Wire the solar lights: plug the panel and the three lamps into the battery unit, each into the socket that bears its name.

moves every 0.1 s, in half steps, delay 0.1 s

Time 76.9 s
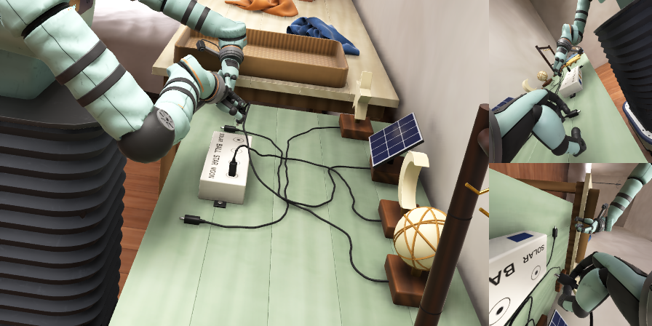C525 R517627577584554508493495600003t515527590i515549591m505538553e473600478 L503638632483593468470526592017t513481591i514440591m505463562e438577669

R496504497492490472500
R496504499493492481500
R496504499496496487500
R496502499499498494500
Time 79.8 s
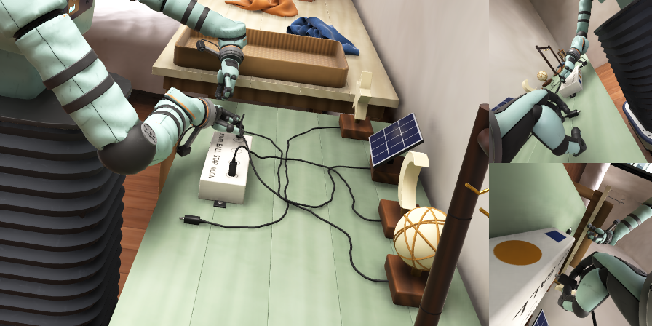C525 R517634577592537512488497599003t515527589i515548591m505538553e467605477 L503638632483593468470526592017t513481591i514440591m505463562e439577669

R499502496i505479484
R499504496
R498506498
R500510498
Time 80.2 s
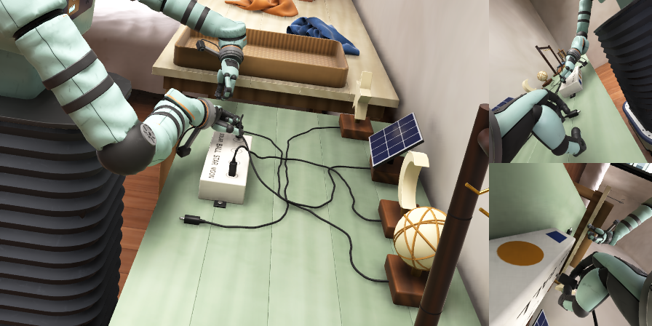C525 R517634577592537512488497599003t514528589i515548591m505538553e466605477 L502638632483593468470526592017t513481591i514440591m505463562e439577669

R501512496
R499514496
R499516496
R501516494t505522487i505479485
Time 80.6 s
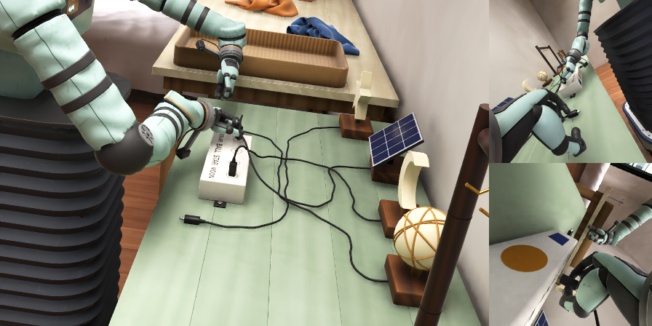C525 R517635577592537512488496599002t512528589i515549591m505538553e466606478 L502638632483593468470526592017t513481591i514440591m505463562e439577669

R501518494
R501520494
hold
R500498498500500500500
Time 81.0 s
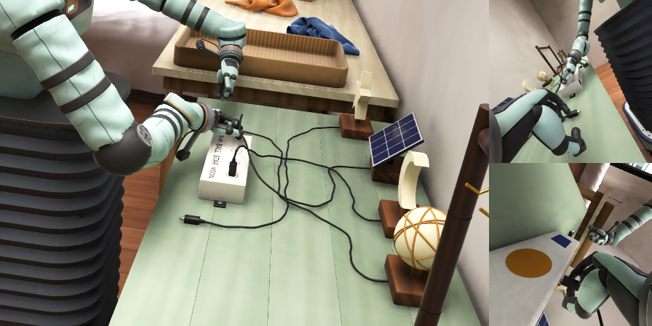C525 R517636577592537513488496599002t509529588i515549592m505538553e465606478 L502638632483593468470526592017t513481591i514440591m505463562e439577669

R501496496
hold
hold
hold
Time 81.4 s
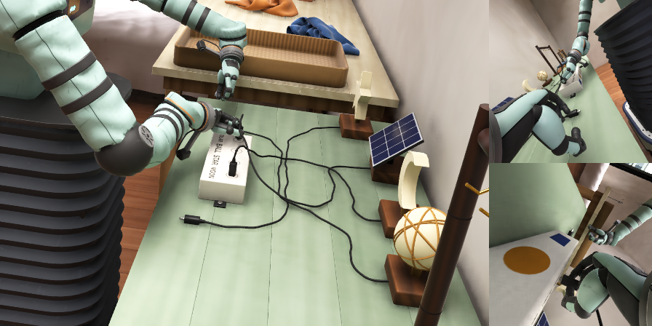C525 R517636577592537513488496599002t510529589i515549592m505538553e465606478 L503638632483593468470526592017t513481591i514440591m505463562e439577669

hold
R501502494
R501502492498500502500
R502504490
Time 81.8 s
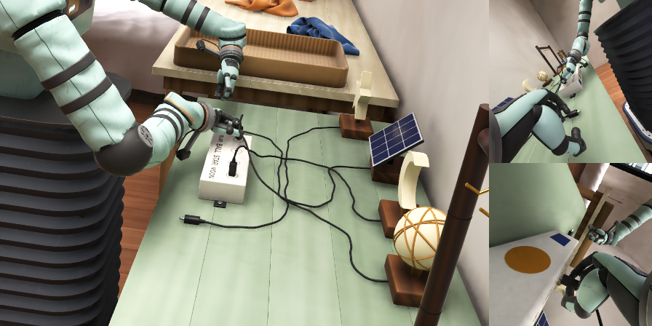C525 R517636577592538513488497599002t511529588i515549592m505538553e466606477 L503638632483593468470526592017t513481591i514440591m505463562e439577669

R502506490498502500500
R502510490t506520489i506478483
R501514492
R501516492
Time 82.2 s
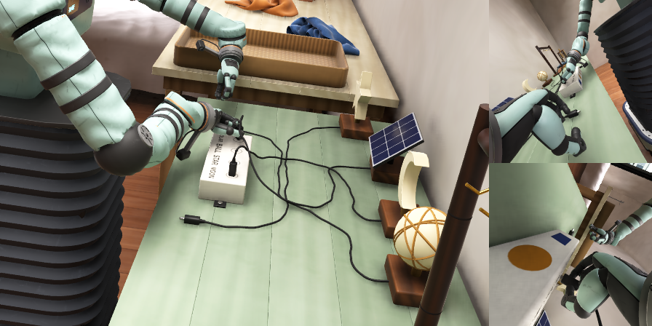C525 R517636576592538512488497599001t511530588i515550592m505538553e465606477 L502638632483593468470526592017t513481591i514440591m505463562e439577669

R502518490
R501516492
R501520492
R501522492
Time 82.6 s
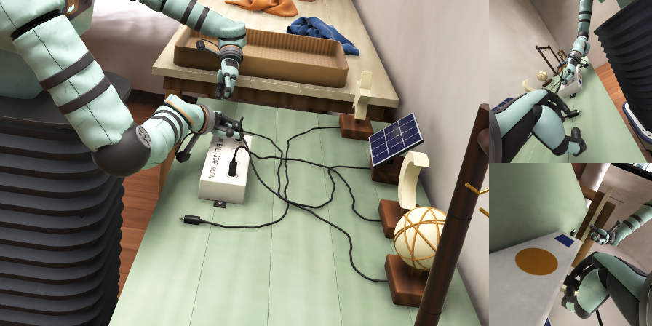C525 R517637576592538512488496599002t510530588i515550592m505538552e465607478 L502638632483593468470526592017t513481591i514440591m505463562e439577669

R501524492
R501524492
hold
hold
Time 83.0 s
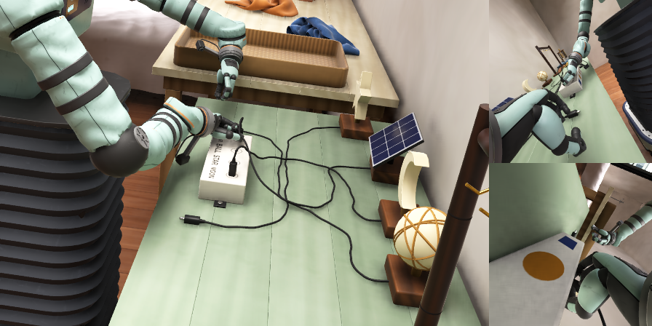C525 R517638576592538512488496599002t508530588i515550592m505538552e464607478 L502638632483593468470526592017t513481591i514440591m505463562e439577669

R501516492t508519489i505478484 L501498496
R501508494t504510496i502488494 L505494481504506501500
R501500496t500499500i500499500 L512490461510514502500
R499496496i500501500 L521490449514520502500
R499494496t500498500 L526490441516524503500
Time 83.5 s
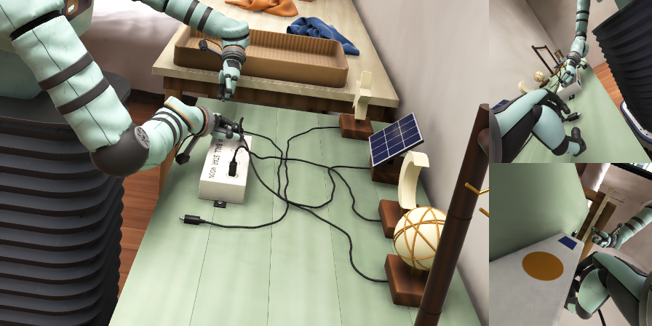C525 R517638576592538512489497599004t508528589i515552593m505538553e464607478 L505637625480595475479520596017t513481591i514440591m505463562e444578668

R494490497t500498500i500501499 L531494444518526503500
R486484498t500496501i500502499 L536498453518526503500
R474482496t502491501i499508498m500499504 L538502466518524503500
R464484494t504492502m500500505 L536504478516522503500
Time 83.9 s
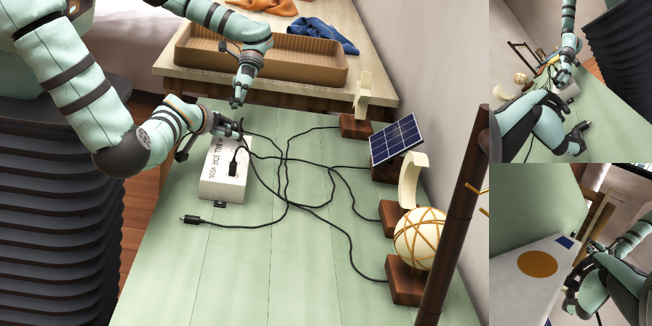C525 R515636576592538512489497599009t508524589i514555592m505538553e464607477 L513638616474596493497507600017t513481591i514440591m505463562e459579661

R464486496502500500500t505496501i500505499m500500505 L531506487512516502500
R468488497i500501500m500500505 L524506492508512499500
R480492499m500500504 L513502496506508499500
Rm500499504
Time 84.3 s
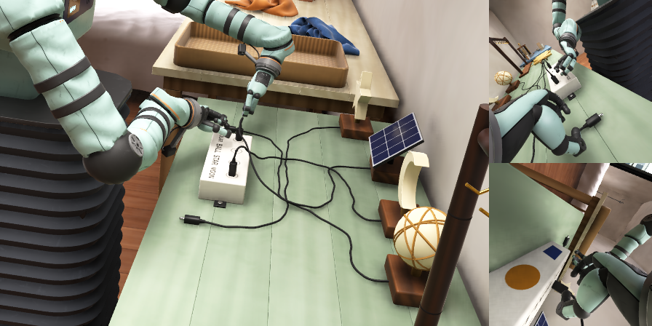C525 R508634575592538512489497599016t513520590i514560591m505537560e461609475 L519639615472596502507500600017t513481591i514440591m505463562e468580656

Rt501500500
hold
hold
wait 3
L483510495499500506500
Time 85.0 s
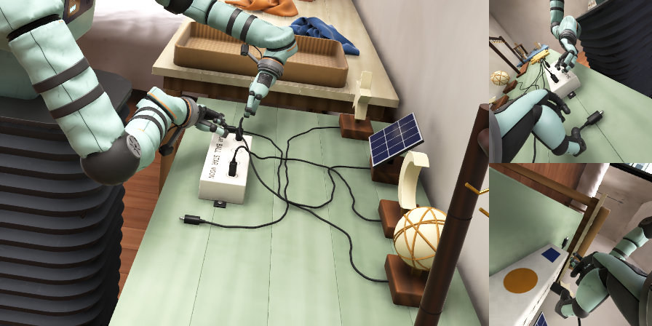C525 R508634575592538512489497599015t514520590i514560591m505536562e461609475 L519639615472596502507500600017t513481591i514440591m505463562e468579656

L467524493500500512500
L465538492503498521500
L469546493504498527500
L481540495503500519500
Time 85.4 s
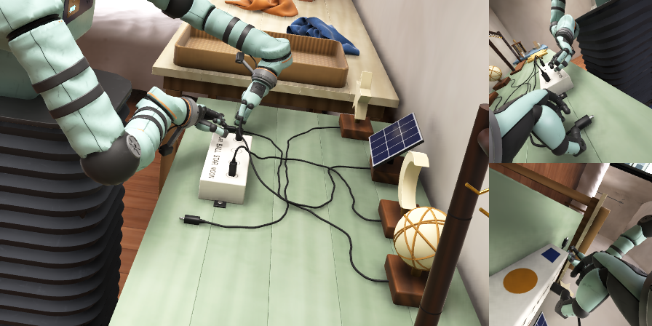C525 R508634575592538512489497599015t514520590i514560591m505536562e461609475 L511649614457590503507500600017t513481591i514440591m505463562e469583652

L492528497501500508500
L496512497
hold
L496500499
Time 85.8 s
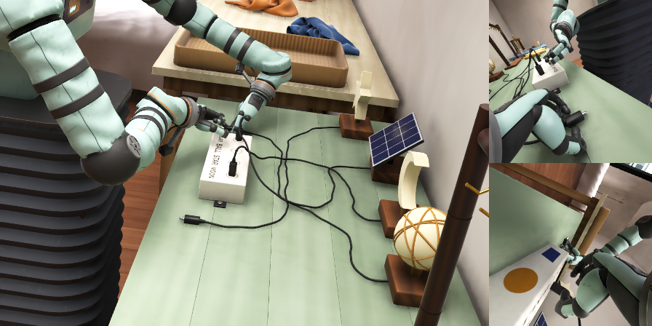C525 R508634575592538512489497599015t514520590i514560591m505536562e461609475 L511651613455589503507500600016t514481590i514440591m505463562e470585650

Lt500501500
hold
Lt500498500i500502500
L498498500t500496501i500504501
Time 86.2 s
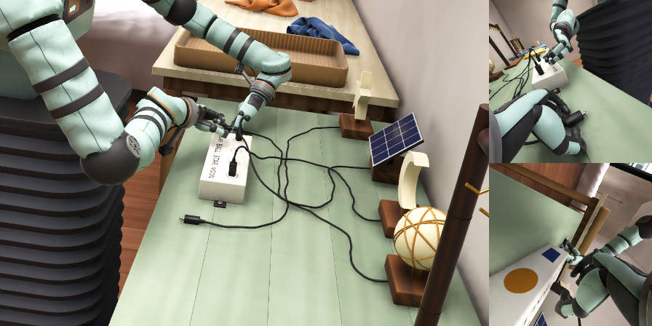C525 R508634575592538512489497599015t514520590i514560591m505536562e461609475 L511651613455589503507500600016t514481590i514441591m506464562e470585650

hold
Lt500496500i500504500
L498500498t500497500i500505500
Li501505500
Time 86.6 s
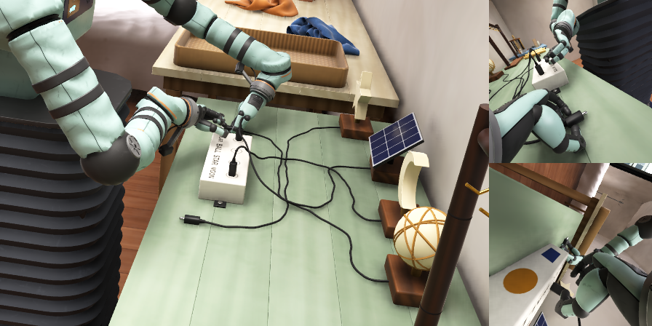C525 R508634575592538512489497599015t514520590i514560591m505536562e461609475 L511652613455589503507500600010t515477590i515446591m506464562e470585650

Lt500498500i501505500
Lt500497500i501505500
Lt500497500i501505500
Lt499496500i500505500
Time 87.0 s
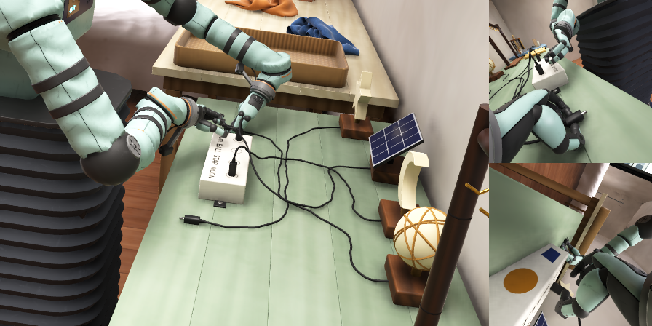C525 R508634575592538512489497599015t514520590i514560591m505536562e461609475 L511652613455589503507500600005t515475590i516451592m506463562e470585650

R497494495500500502500 L496494499t499499499i500501499
R492488489503502509500 L496482497t500493497i501506496m500500499
R487482478505506519500 L499460494497502493500t501488494i502511492m500500497
R484474463508508528500e505490466 L505432485491502480500t501491496i501508495
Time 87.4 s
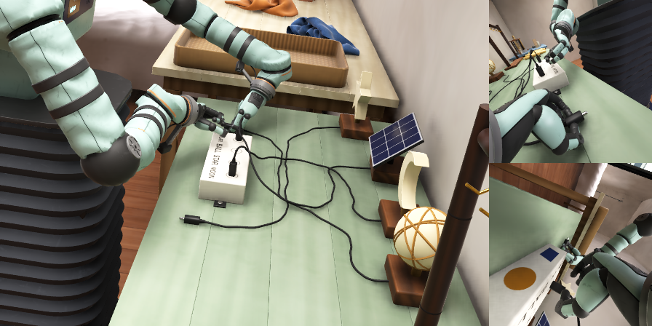C525 R507632573589545511491494599015t514520590i514560591m505536562e461609473 L511648613457590502507501600003t514474590i517452591m506463561e469584652

R482470448509508532500e508484451 L510416475489504470500t501494498i500507497m500500497
R482472434509508532500 L516414464489504466500t502492497i498508496m500500497
R484474424509508532500 L522420455489504468500t502490496i501509496
R487476419509506534500 L525426447487504467500t502488495i502511494m500500497
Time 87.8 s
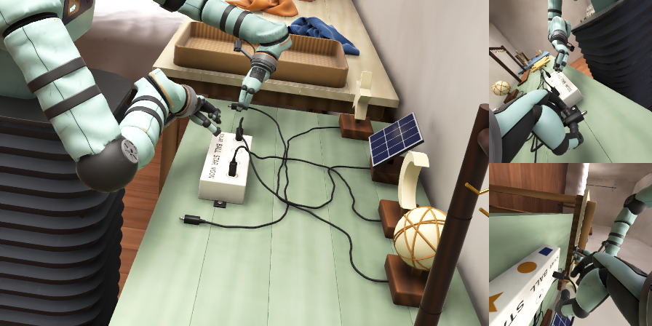C525 R503627557574567510500486599015t514520590i514559591m505536562e461605460 L517629604483598495512507599003t515474590i515452591m506463557e465578659

R488480415511506534500 L526434441489504468500t502487494i503512493
R488484411511508534500 L526442437489506466500t502486493i503513492m500500498
R488488411509508534500 L525450435489506466500m500500498
R488492411509506534500e492436414 L521458435491504466500i503513492
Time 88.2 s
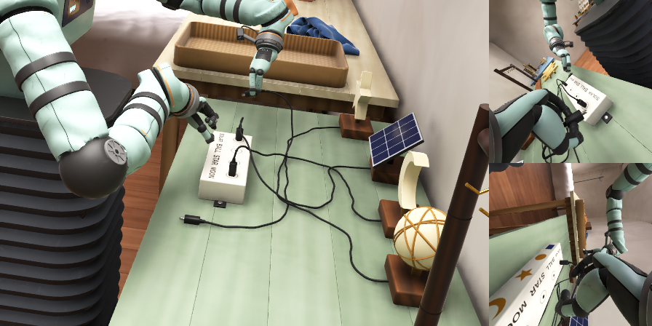C525 R500625538555583512509480598015t514520590i514559591m505536562e459596442 L524617590508599489518510598003t515473590i515452591m506463554e466578658

R490494413511506532500e489428417 L517466432491504466500m500499498
R491498419511506534500 L515472434491504466500
R490504423511506534500 L508482438492504464500
R491508430513508534500 L501490443492504464500
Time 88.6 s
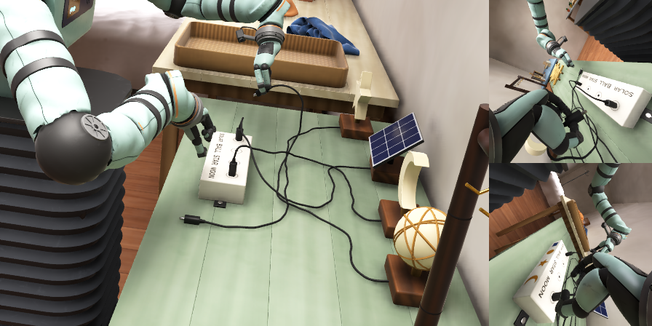C525 R498625523536592516517477596015t514520590i514559591m505536562e456581425 L528613578530594484523510597003t515473590i515452591m506462553e468584653

R490514440513508533500 L497496447492504464500t502487494i503512493
R490516448511506532500 L492504452494504465500t501491496i502508496
R491520456511504534500 L485510457494502465500t501494498i501506498
R492524464513506534500 L478516464493502466500
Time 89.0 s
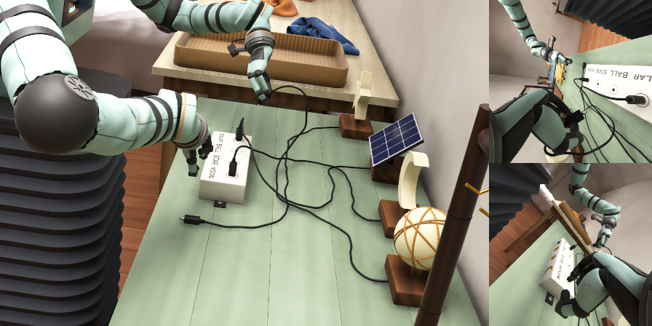C525 R495630511510596524530474592015t514520590i514559591m505536562e456566418 L527614566556580478528507596004t515473590i516452592m506462553e463593648

R495526471511508532500e524458502 L473522469493502466500i501506497
R497528479510508528500e508496503 L469524477494502465500i501507496
R498524489510506524500e493526503 L466528482494500465500
R496520497509504520500 L465532488494500465500
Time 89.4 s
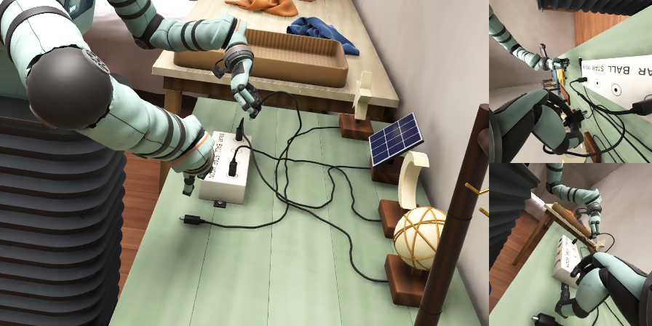C525 R494636507492595532540474588015t514520590i514559591m505536562e458564418 L521619561574562474530503595004t515474590i515452592m506462553e449604644

R496512501508502513500 L467530493494500465500
R498504502503502507500 L472528495495498469500
L480528499496498477500e445514489
R498498502500500500500 L486528502496500485500e464506494
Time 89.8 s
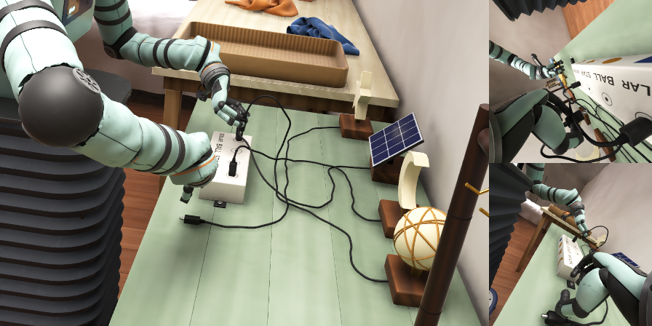C525 R494638507488593534542474587015t514520590i514559591m505536562e456567419 L516625560586544473530500595004t515474590i515452592m506462553e434610641

L489522502499500494500t500492497i502508496
hold
L498502500
hold
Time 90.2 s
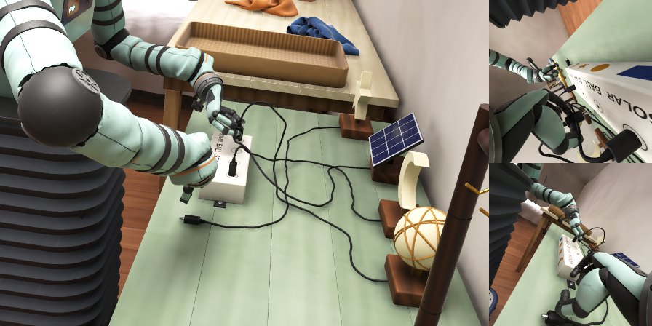C525 R494638507488593534542474587015t514520590i514559591m505536562e456568419 L516628560586543473530500595003t514473590i517452592m506462553e431610641

hold
L498496502
hold
R497496504
hold
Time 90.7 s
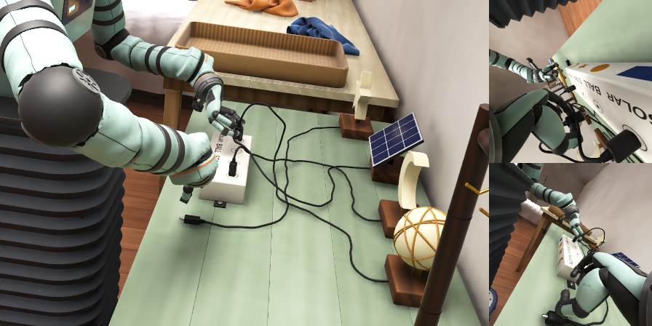C525 R494638507488593534542474587015t514520590i514559591m505536562e456567419 L516628560586543473530500595003t514473590i517452592m506462553e431610641

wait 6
L500498502
hold
hold
hold
L500504500495500503500
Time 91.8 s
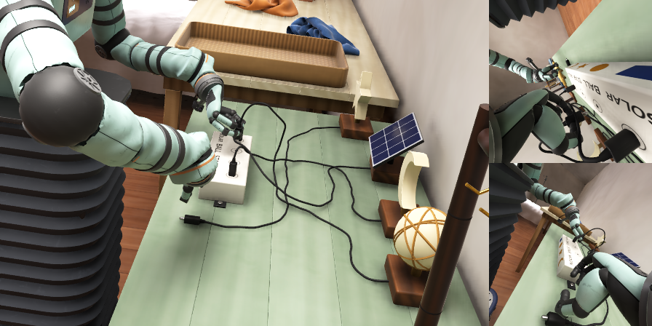C525 R494638507488593534542474587015t514520590i514559591m505536562e456567419 L516628560586543473530501595003t514473590i517452592m506462553e431610641

L502512500493500507500
L502516502495500505500
L500518502
L498518502
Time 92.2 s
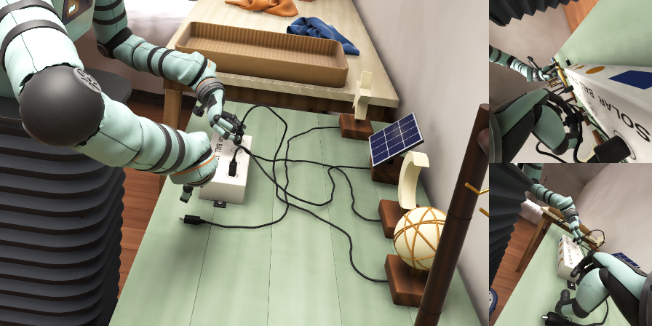C525 R494638507488593534542474587015t514520590i514559591m505536562e456567419 L516632560585545472530504595003t514473590i517452592m506462553e433610642

R498498502 L498514502
Lt502491496i501510494
Lt503490495i501511493
L500502500t503488495i500513493
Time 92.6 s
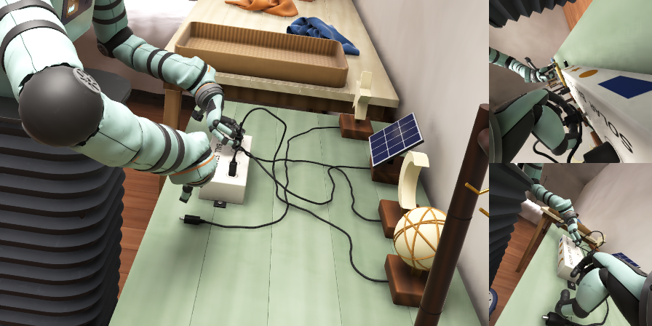C525 R494638507488593534542474587015t514520590i514559591m505536562e456568419 L516633560585545472530504595003t513473590i519452592m506462553e433609642

Lt503487494i499514492
Lt504485493i501515491
Lt505480489i502520486
L498502502t506477486i504522483
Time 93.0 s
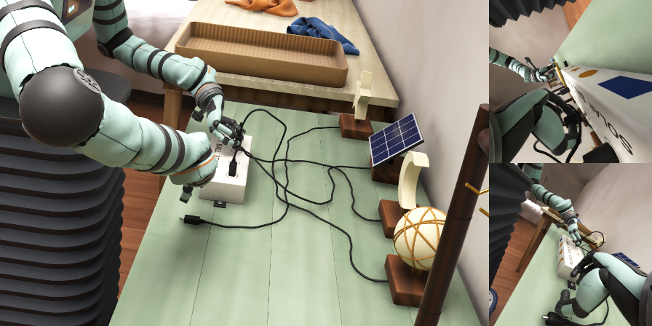C525 R494638507488593534542474587015t514520590i514559591m505536562e456568419 L516634560585545472530504595003t512473590i516452592m506462553e433610642

hold
Lt506477485i505522483
L500504502
L499508504
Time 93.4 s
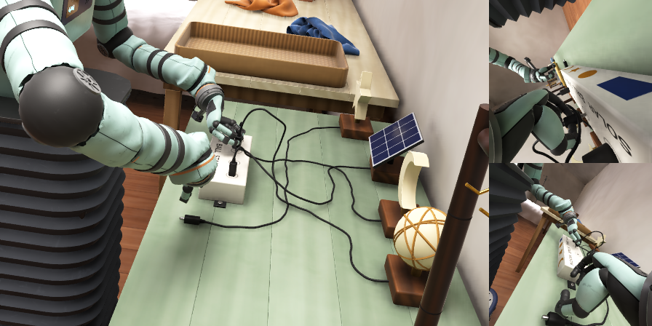C525 R494638507488593534542474587015t514520590i514559591m505536562e456568419 L516634560585545472530504595002t511472590i515452592m506462553e433609642

L499510504
L499512504
L499516504
L499518506
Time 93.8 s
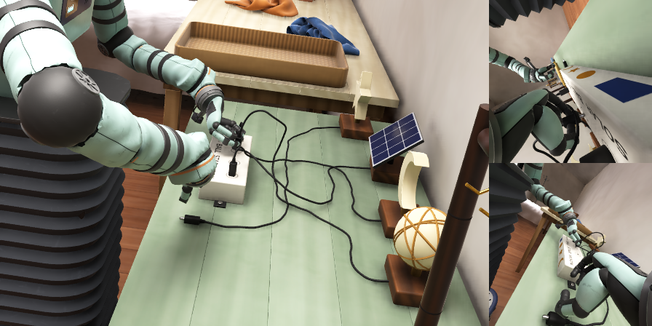C525 R494638507488593534542474587015t514520590i514559591m505536562e456568419 L516635559585544472530505595001t509471589i515452592m506462553e433609642

L499496504
hold
hold
hold
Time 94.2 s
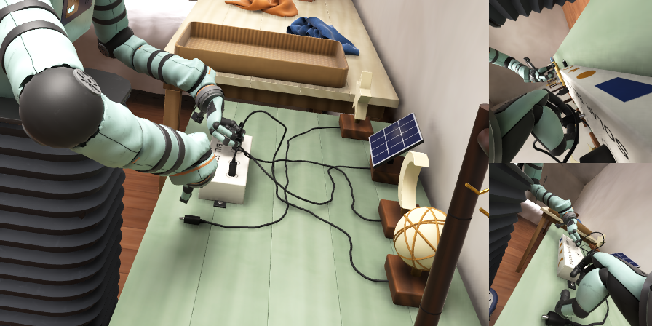C525 R494638507488593534542474587015t514520590i514559591m505536562e456568419 L516635560585545472530504595001t510471590i515452592m506462553e433609642

hold
hold
hold
hold
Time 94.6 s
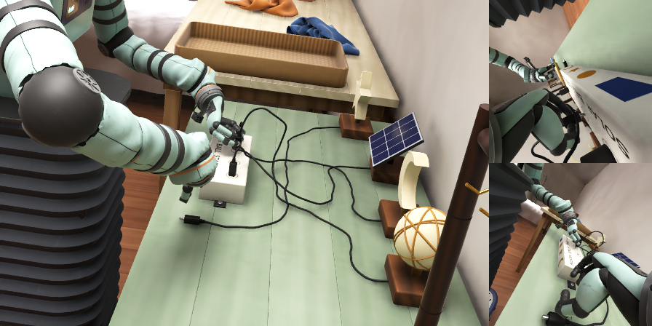C525 R494638507488593534542474587015t514520590i514559591m505536562e456568419 L516634559585545472530504595001t511471590i515452592m506462553e433609642

hold
hold
hold
hold
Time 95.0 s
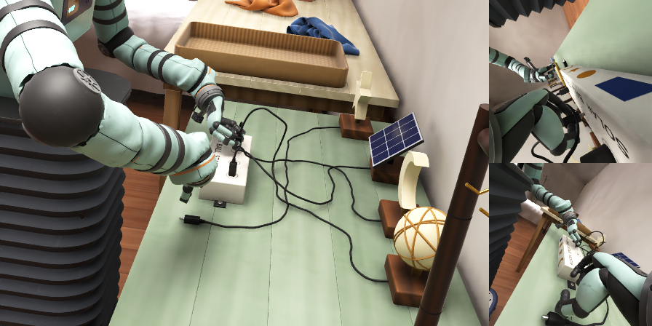C525 R494638507488593534542474587015t514520590i514559591m505536562e456568419 L516634559585545472530504595001t511471590i515452592m506462553e433609642

L495502505492502499500
L495502507486502498500
L496504510484500497500t507477485i505523482e509484522
L496504510484500497500
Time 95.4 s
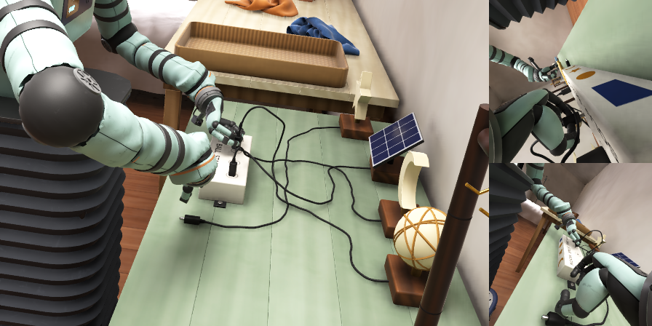C525 R494638507488593534542474587015t514520590i514559591m505536562e456568419 L516635560585540467530513594001t510471590i515452592m506462553e435607646

L497504508490500498500
L499502506
hold
hold
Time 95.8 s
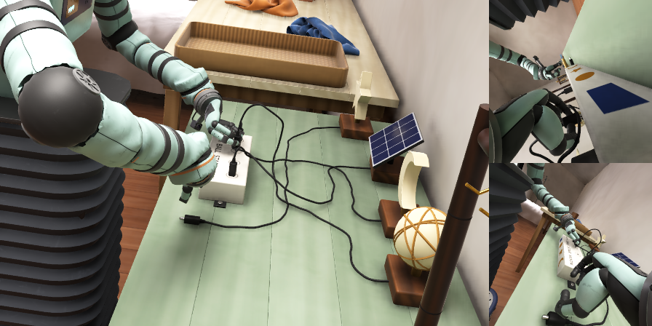C525 R494638507488593534542474587015t514520590i514559591m505536562e456568419 L516635560586539466530516594001t510471590i515452592m506462553e435606647

hold
hold
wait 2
L499506504
L499510504
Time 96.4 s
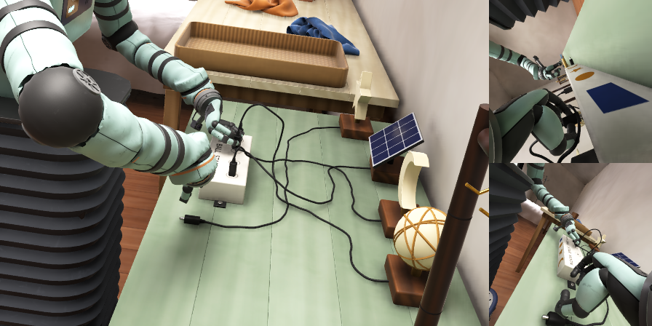C525 R494638507488593534542474587015t514520590i514559591m505536562e456568419 L516635560586539466530516594001t510471590i515452592m506462553e435606647

L499514506
L501516506
L501518506
L501518506
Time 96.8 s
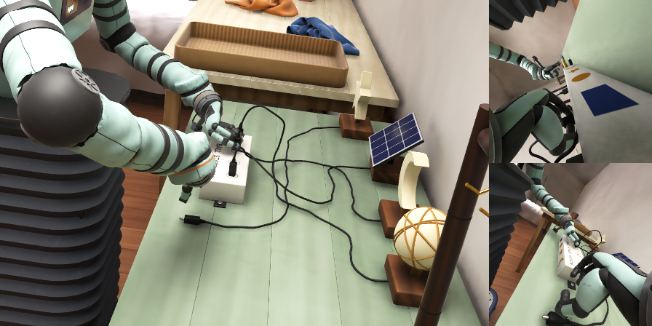C525 R494638507488593534542474587015t514520590i514559591m505536562e456568419 L516637560586538466530516594001t509470589i515451593m506462553e434608645

L501516508
L501518508
hold
hold
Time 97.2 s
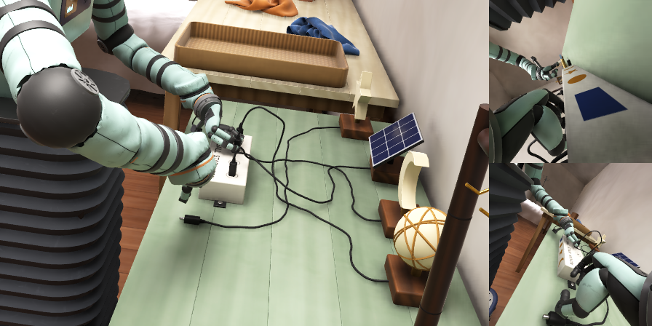C525 R493638507488593534542474587015t514520590i514559591m505536562e456568419 L516638560586539466530516594000t507469588i515451593m506462553e433608644

R500496500498492500500 L499506504t511479487
R500496498496482499500 L497498504t510484492i505520486m500500501
R501494494496474499500 L495494503t507496499i501506495m500500505
R497494491496468497500 L493494505502502498500t505508502i499493498m500501507
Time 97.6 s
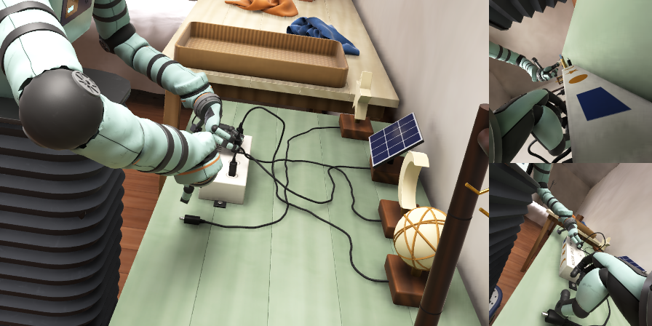C525 R494638505484594530528475593015t514520590i514559591m505536562e457569420 L516637560585539466530516594002t509471589i515450593m506463555e434607646

R495492491494466497500 L491492507507502497500t505510501i499490499
R495492491494466497500 L485488506511500498500t505512501i499490498m500500505e515478523
R495494491494464497500 L475484506512500498500t504510501m500500504e492490513
R496496489494464497500 L469484505512500498500t504508500i500498500e462508496
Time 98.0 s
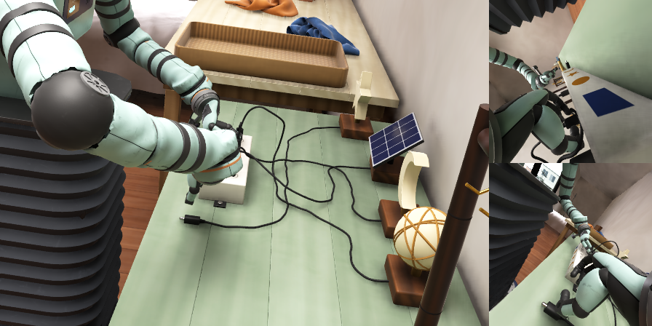C525 R493637503480596521502479598015t514520590i514559591m505536562e460569422 L512635562586541469531507595018t514482591i514439591m506463562e434604649

R496496489494466499500 L466488507512500498500
R497496491494466499500 L470492507512498498500t500501499
R497496493494464497500 L483496505t499492498i501505498m500500498
R495496493494464497500 L493496503502500498500t500485497i502511496m500500497
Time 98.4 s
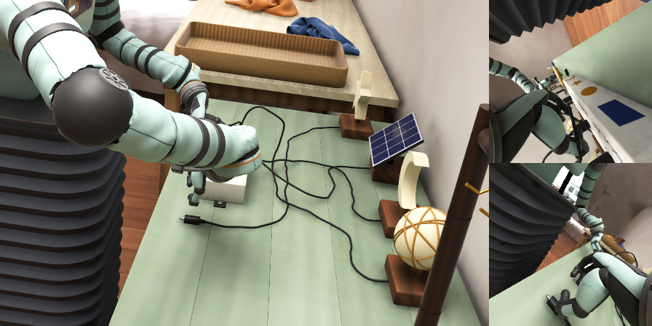C525 R492636501477596513479482596015t514520590i514559591m505536562e465569425 L507634563586542473530500595018t515483590i514441591m506463563e425607647

R495498493494466497500 Lt500483495i502514494
R497498493494466497500 Lt500488497i501510497m500500497
R497498493494466499500 L498498500t499508503i498492504m500500502
R495498493494466499500e530490525 Li498488505m500500502
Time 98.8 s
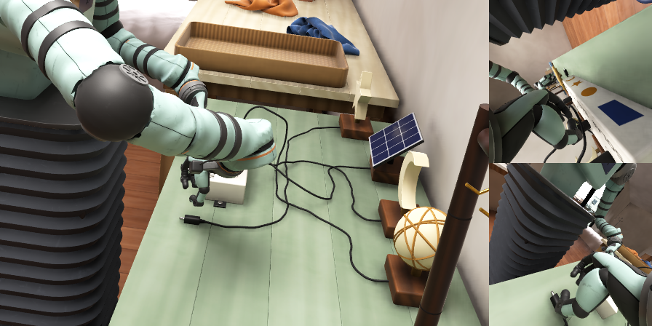C525 R492637499477597502451486586015t514520590i514559591m505536562e471568430 L507634563587542472530500595003t514472588i515449589m506463560e425607647

R495498495494464497500
R497498495494464497500 Lm500500501
R497500495494466497500
R497500495494466497500
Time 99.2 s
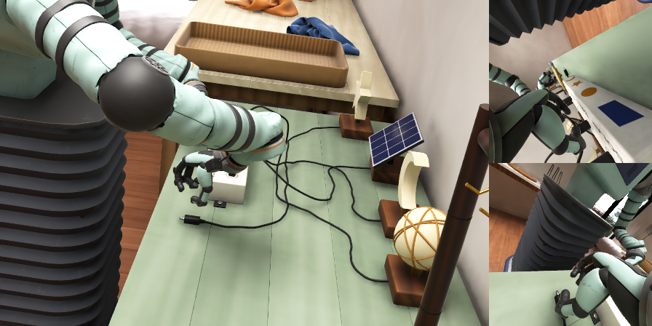C525 R491637497479598494432490573015t514520590i514559591m505536562e476567435 L507634563587542472530500595015t514480591i514441591m506463562e425606647

R495500495494464497500
R495500495494466497500
R494500497494466497500
R494500497494464499500
